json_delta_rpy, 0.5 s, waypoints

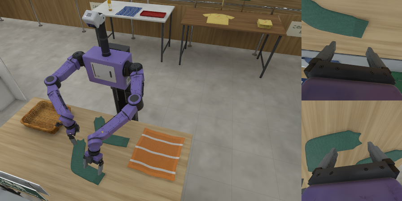R 558 -28 891, 0 0 -100, -88 -47 0, 94. L 727 227 908, 41 -4 -91, 6 100 -2, 94. Base. Camera 1100 763 2010, -67 -26 -70, -36 93 -1

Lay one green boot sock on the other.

{"right": {"position": {"x": -0.3, "y": -0.1, "z": 0.0}}, "left": {"position": {"x": 0.5, "y": 5.6, "z": -12.8}, "rotation": {"roll": 1.1, "pitch": -1.0, "yaw": -0.5}}}
